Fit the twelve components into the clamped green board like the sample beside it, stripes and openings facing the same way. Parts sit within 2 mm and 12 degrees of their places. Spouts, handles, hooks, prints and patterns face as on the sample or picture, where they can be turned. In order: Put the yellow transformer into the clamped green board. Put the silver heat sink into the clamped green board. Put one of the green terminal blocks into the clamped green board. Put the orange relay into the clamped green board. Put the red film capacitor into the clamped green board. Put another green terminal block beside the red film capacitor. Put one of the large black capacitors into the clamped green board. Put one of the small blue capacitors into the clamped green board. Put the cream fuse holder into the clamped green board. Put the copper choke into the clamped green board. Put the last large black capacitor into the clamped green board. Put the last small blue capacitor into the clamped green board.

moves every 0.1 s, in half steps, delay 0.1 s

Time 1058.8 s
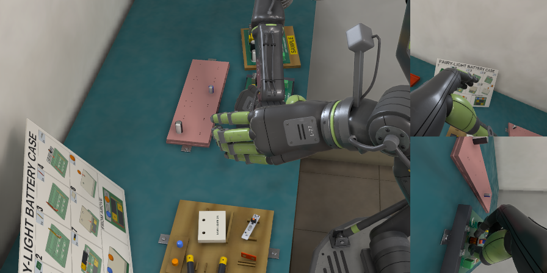C545 R522741515542571557421498561007t516530625i516561626m507544568r490541560l479541554e530665536 L512636404472555579594500534096t515512623i521394624m504394625r487393622l472396602e588674355

R500478502498500501500t499489500i499513500m500501503r500499504l500499504
R494474500495502505500m500501503r500499504l500499504
R479472501485504511500t500498500i500502500m500500504r500499503
R461474501475508518500r500500502
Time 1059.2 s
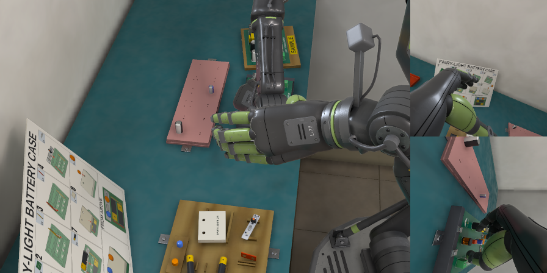C545 R521737515541574554421498562026t515518625i515575626m507544571r490540564l479539558e530662537 L512636404472555579594500534096t515512623i521394624m504394625r487393622l472396602e588674355

R444482503464512528500l500500501e504472550
R430490501458514537500m500500501r500500501e507474555
R419494501452516546500
R416494500448516551500
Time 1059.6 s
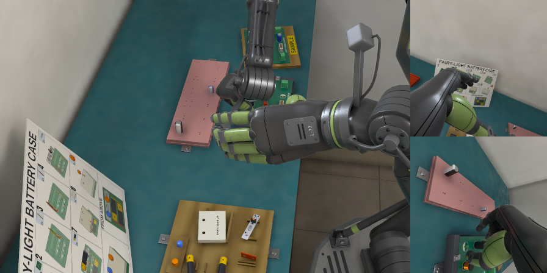C545 R506735514525593528428499569026t515518625i515575626m507544574r490540566l478539559e531657548 L512636404472555579594500534096t515512623i521394624m504394625r487393622l472396602e588673355

R414496499448516553500
R414500499452518554500
R420502499456516553500e511518538
R429504497461514550500
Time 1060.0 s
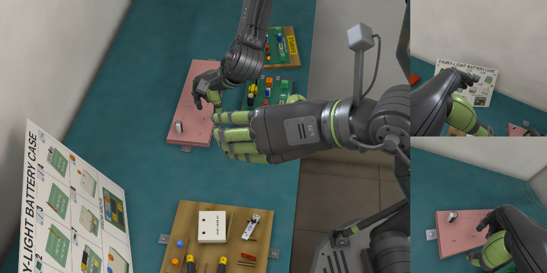C545 R486734512488599491438500578026t515518625i515575626m507544574r490540566l478539559e534658561 L512636404472555579594500534096t515512623i521394624m504394625r487393622l472396602e588674355

R443508496467512541500
R457510498475510533500
R473508500486506521500
R487504501493502511500
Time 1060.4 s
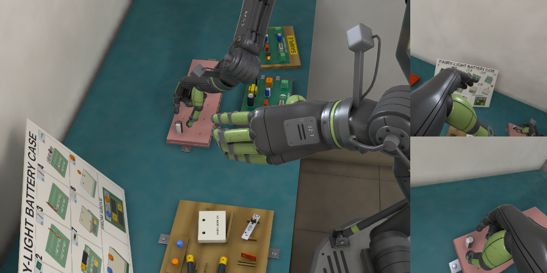C545 R473736510461588473444501583026t515518625i515575626m507544574r490540566l478539559e535663566 L512636404472555579594500534096t515512623i521394624m504394625r487393622l472396602e588674355

R498502501
R501500502
hold
hold
R500504500t500506500i500494500
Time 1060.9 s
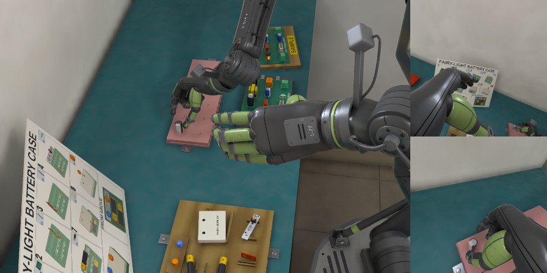C545 R472736510458586472444501583026t515518625i515575626m507544574r490540566l478539559e535665566 L512636404472555579594500534096t515512623i521394624m504394625r487393622l472396602e588674355

R498512500
R498518500i500494500
R498520500t500505500i500494500
R500516500t500505500i500494500e502526499
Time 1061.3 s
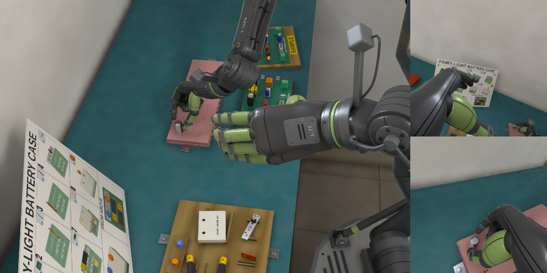C545 R471739510459587472444501583017t516524625i515569626m507544574r490540566l478539559e535667565 L512636404472555579594500534096t515512623i521394624m504394625r487393622l472396602e588674355

R501510502t499505500i500493500e505524505
Rt499505500i500493500
Rt499505500i500493500
Rt500506500i501493500
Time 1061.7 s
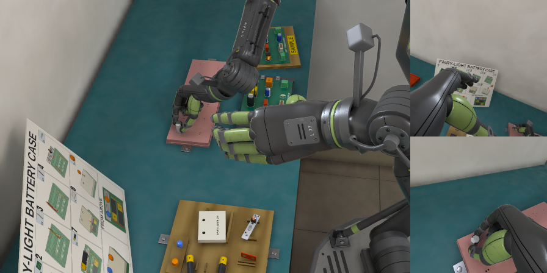C545 R471741510459587472444501583008t515529625i515561626m507544574r490540566l478539559e535671565 L512636404472555579594500534096t515512623i521394624m504394625r487393622l472396602e588674355

Rt501503499i501495499
Rt501508498i501492497m500500498r500500498l501500498
Rt501508497i501491496m500500497r500500497
R502492500t501511497i501490497m500500497l501500497
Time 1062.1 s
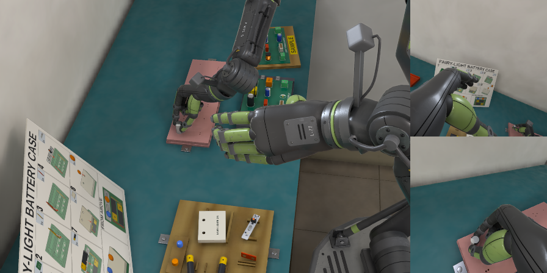C545 R471741510459587472444500583006t515530625i516559626m507544574r490540565l479539559e535671565 L512636404472555579594500534096t515512623i521394624m504394625r487393622l472396602e588674355

R502484500m500500497r500500497
R505474503m500500497r500500497l500500498
R511468505
R529468507m500500497r500500497l500500498
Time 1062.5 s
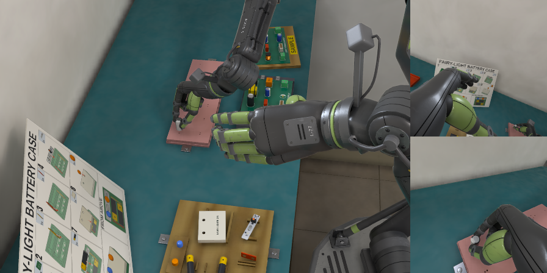C545 R471738510458586472444500583006t515531625i516559626m507544569r490540561l479540556e536669566 L512636404472555579594500534096t515512623i521394624m504394625r487393622l472396602e588674355

R549470512
R570478517m500500497r500501498l500501498e514482534
R584488519e520502542
R594494521e526522546
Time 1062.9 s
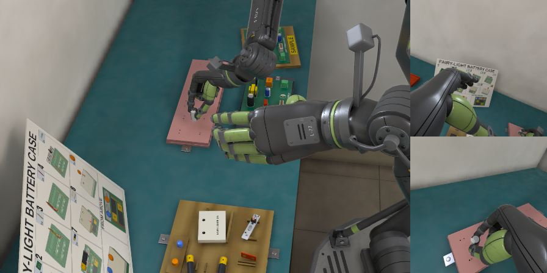C545 R483733512458586472444500583006t515531625i516559626m507544566r490540559l479540554e538666572 L512636404472555579594500534096t515512623i521394624m504394625r487393622l472396602e588674355

R598500522i502490497m500500499r499501499l500501499e525522541
R596504522e520516528
R590508520e517512525
R574512516500498500500e516520518
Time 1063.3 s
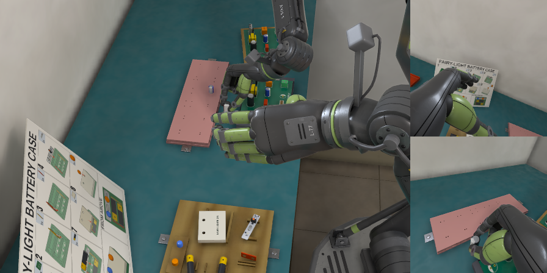C545 R503733517458586472444500583006t515531625i516559626m507544565r490541558l478541553e543670580 L512636404472555579594500534096t515512623i521394624m504394625r487393622l472396602e588674355

R559516513e518536517
R537514509e514530510
R517508506e507516504
R505502503
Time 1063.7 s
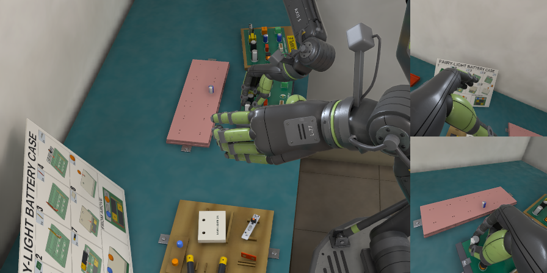C545 R514736519458586472444500583006t515531625i516559626m507544565r490541558l478541553e546675584 L512636404472555579594500534096t515512623i521394624m504394625r487393622l472396602e588674355

hold
hold
R502500500500502500500
R502500499502508500500
R502502499504514501500
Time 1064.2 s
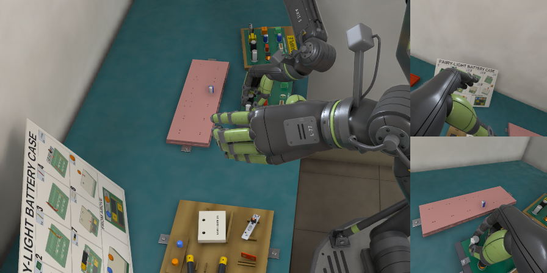C545 R514737519458587472444500583006t515531625i516559626m507544565r490541558l478541553e547676584 L512636404472555579594500534096t515512623i521394624m504394625r487393622l472396602e588674355

R502504499504510501500
R502504500502504500500
R501504502t502510498r500501499
R501506502
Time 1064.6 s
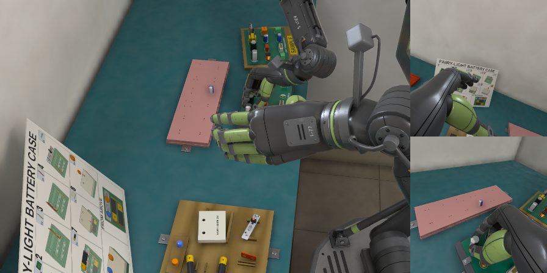C545 R514738519456587477450498586006t515531625i516559626m507544565r490541558l478541553e545678580 L512636404472555579594500534096t515512623i521394624m504394625r487393622l472396602e588674355

R501506502
R501504502
R502502500
hold
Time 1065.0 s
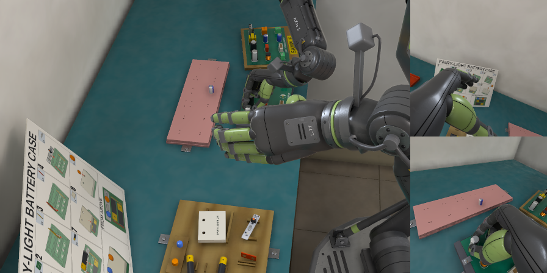C545 R514739519456587477450498587006t515531625i516559626m507544565r490542557l478541552e545679580 L512636404472555579594500534096t515512623i521394624m504394625r487393622l472396602e588674355

hold
R501500502
Rt501507498i501492497
R502498500t500502499i500497499
Rt500499500i500501500
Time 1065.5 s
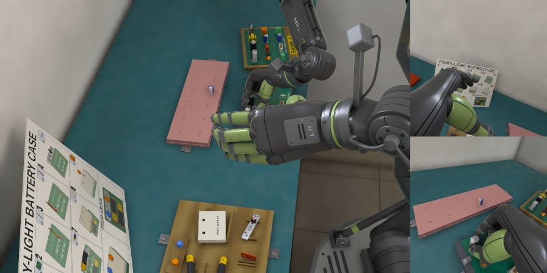C545 R514739519456587477450498587006t516531625i516559626m507544565r490542557l478541552e545679580 L512636404472555579594500534096t515512623i521394624m504394625r487393622l472396602e588674355

Rt500497500i500503500
R502496500t500495500i500505500
R502492500t499487500i499516499m500500502r500499504l500500502
R501486502t499492499i499513499l501498505
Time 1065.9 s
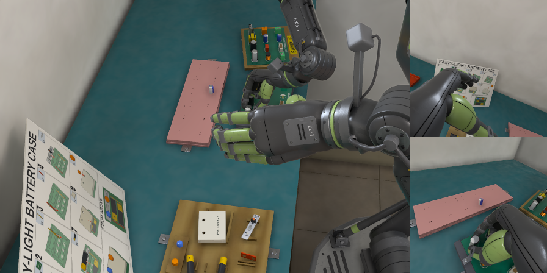C545 R514739519456587477450498587010t516528625i516562626m507544565r490542557l478541552e545679580 L512636404472555579594500534096t515512623i521394624m504394625r487393622l472396602e588674355

R499476504t499496499i499508499m500499507
R494470509503496497500t500501500i500501500m499499507r500498504l500500503
R485470519506484491500i500499500m499500506l500500502e511456530
R474472531508474485500t500501500i500499500r500499503l500500502
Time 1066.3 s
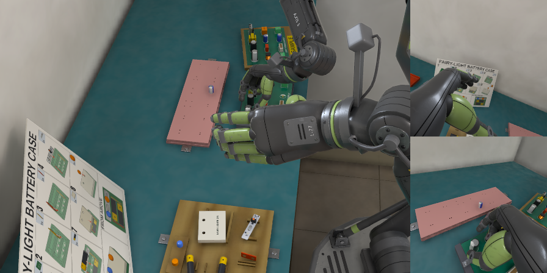C545 R513735519458588477449498586023t515520624i515574625m507543571r490541562l479540557e545677581 L512636404472555579594500534096t515512623i521394624m504394625r487393622l472396602e588674355

R462480544513462483500l501499502
R452488552517454480500r500501502
R447498557522448479500
R445506556526444478500
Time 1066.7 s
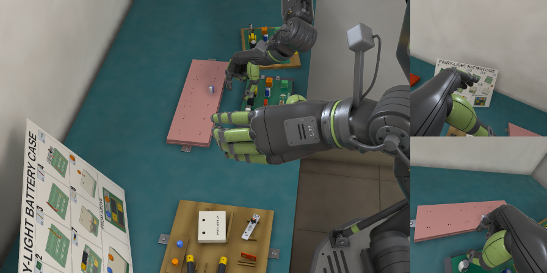C545 R507731526472593476431498573022t515521624i515573625m506544574r490539565l479539559e552666593 L512636404472555579594500534096t515512623i521394624m504394625r487393622l472396602e588674355

R447514555527446482500m500500501
R453518550526448486500e512480511 Le500502500
R460522544523456489500
R469522534520466495500
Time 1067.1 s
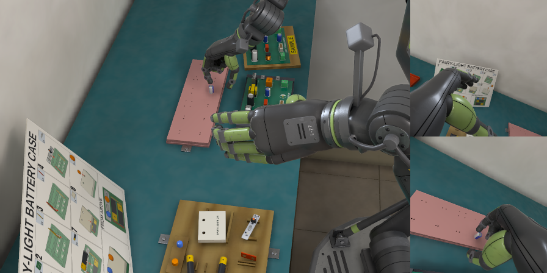C545 R495734540495599490407499536022t515521624i515573625m506543574r490540566l479539560e558661598 L512636404472555579594500534096t515512623i521394624m504394625r487393622l472396602e588674355

R485518521513480497500
R494512509506490500500
hold
hold
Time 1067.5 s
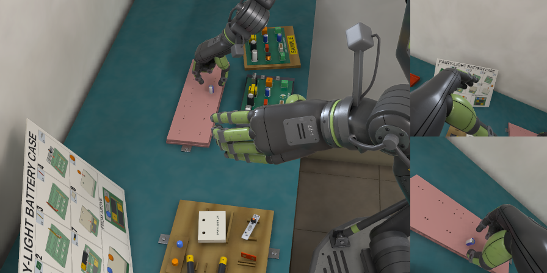C545 R490738545499600500402499519022t515521624i515573625m506543574r490540566l479539560e558660598 L512636404472555579594500534096t515512623i521394624m504394625r487393622l472396602e588674355

hold
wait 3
R502498499
hold
hold
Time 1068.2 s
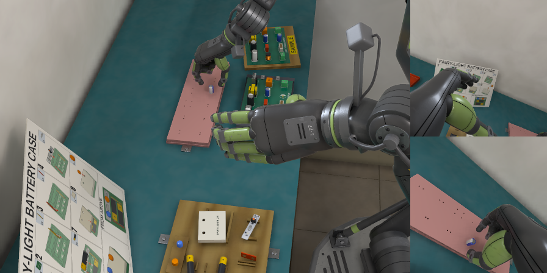C545 R490738545499600500402499519022t515521624i515573625m506543574r490540566l479539560e558661598 L512636404472555579594500534096t515512623i521394624m504394625r487393622l472396602e588674355

hold
R501504502t500504500i500495500
R501510504
R500516506t500504500i500495500
R499518506t500504500i500495500
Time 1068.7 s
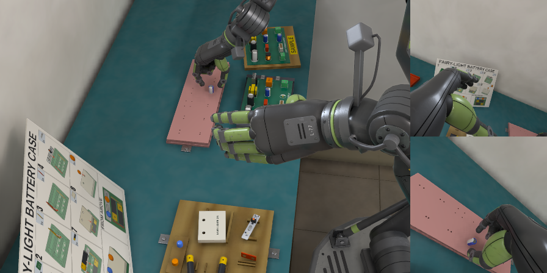C545 R490739545499600500402499519018t515524624i515570625m506543574r490540566l479539560e557661598 L512636404472555579594500534096t515512623i521394624m504394625r487393622l472396602e588674355

R499516504i500495500
R502510500t500504500i500495500
Rt500504500i500495500
Rt500504500i500495500
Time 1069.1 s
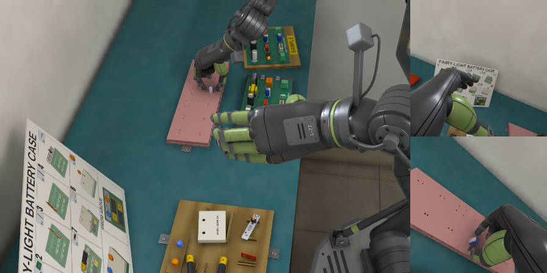C545 R490743546499600500402499519011t515528624i516565626m506543574r490540566l479539560e557663597 L512636404472555579594500534096t515512623i521394624m504394625r487393622l472396602e588674355

Rt500504500i500494500
Rt500504500i501494500
Rt500504500i501494500
Rt500504500i500499499
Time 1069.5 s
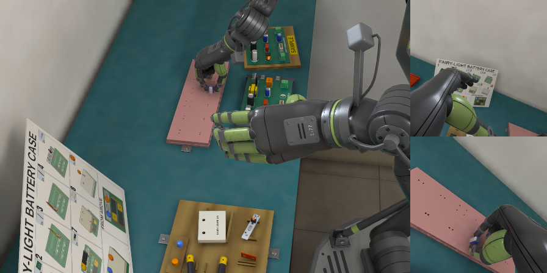C545 R490743545499600500402499519004t515532624i516559626m506543574r490540566l479539560e557663597 L512636404472555579594500534096t515512623i521394624m504394625r487393622l472396602e588674355

Rt500507498i501491497
Rt502522491i504476489m500500497r500500498l500500498
Rt504535482i507463479r500500497
Rt505538479i508461475m500500497l501500497
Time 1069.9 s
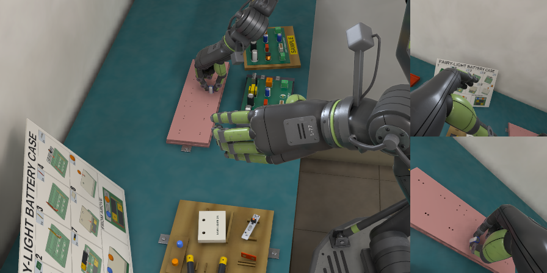C545 R490743545499600500402499519000t515535624i517557626m506544573r490540565l479539559e557663597 L512636404472555579594500534096t515512623i521394624m504394625r487393622l472396602e588674355

Ri508461476m500500497r500500497
Rm500500497r500500497l501501497
Rm500500497
R501494502t505536480m500500497r500500497l500500498
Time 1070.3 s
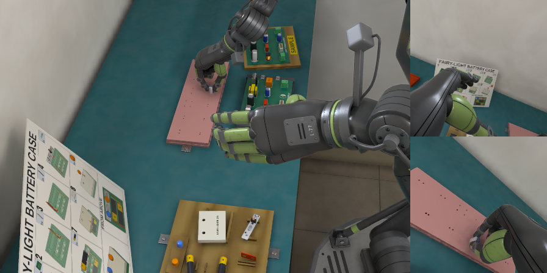C545 R490743545499600500402499519000t515536624i516557626m506544569r490540561l479540555e557663597 L512636404472555579594500534096t515512623i521394624m504394625r487393622l472396602e588674355

R501492502i509460475m500500497r500501497l500500498
R501488502
R502484500m500500497r500501498l500501498
R500482500
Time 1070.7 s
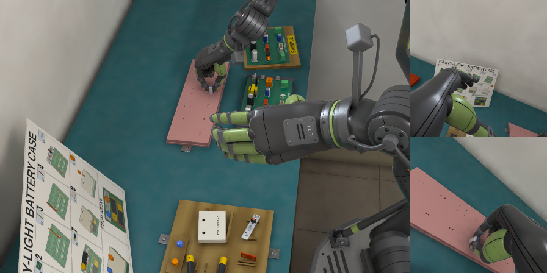C545 R490743545499600500402499519000t516536624i516557626m506544566r490541558l479540553e557663597 L512636404472555579594500534096t515512623i521394624m504394625r487393622l472396602e588674355

R502498500
Rm500501498r500501499l500501499
hold
hold
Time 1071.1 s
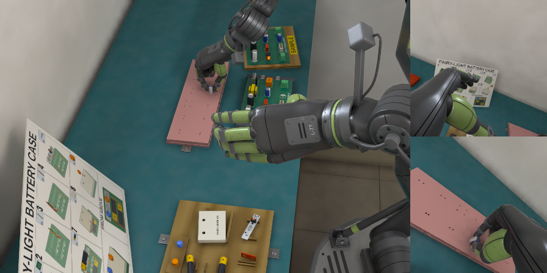C545 R490743545499600500402499519000t516536623i516557626m506545564r490541557l478541552e557663597 L512636404472555579594500534096t515512623i521394624m504394625r487393622l472396602e588674355

Rr499501499
hold
R503496503500500502500
R506496501502500509500
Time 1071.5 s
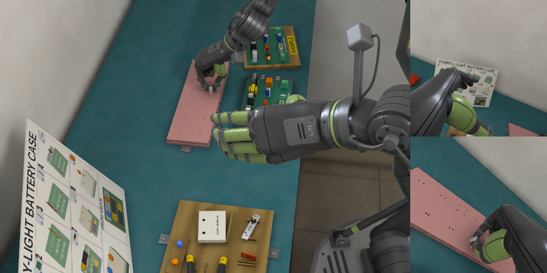C545 R490743545499600500402499519000t516536623i516557626m506545563r490542556l478542551e557663597 L512636404472555579594500534096t515512623i521394624m504394625r487393622l472396602e588674355

R508496500502500515500
R511494499502500517500
R511494499501500513500
hold
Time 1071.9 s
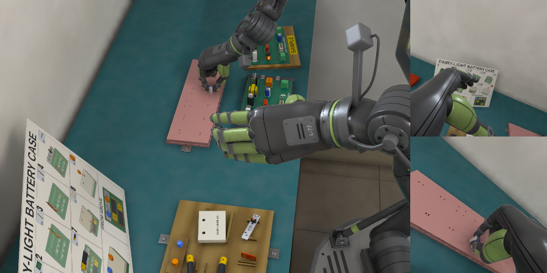C545 R490743545489599501402489519000t516538623i516558626m506545563r490542556l478542551e559665598 L512636404472555579594500534096t515512623i521394624m504394625r487393622l472396602e588674355

Rt505534482r500501500
hold
hold
R509494498502500507500
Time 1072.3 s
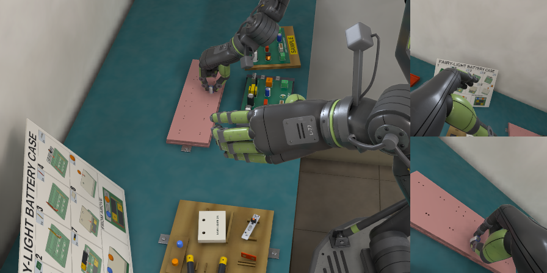C545 R491743545488599501403487519000t515538623i516558626m506545563r490543556l478542551e559666599 L512636404472555579594500534096t515512623i521394624m504394625r487393622l472396602e588674355

R513494497503500513500
R515494498502500515500
R515494498502500515500t504532483
R513494497501500511500
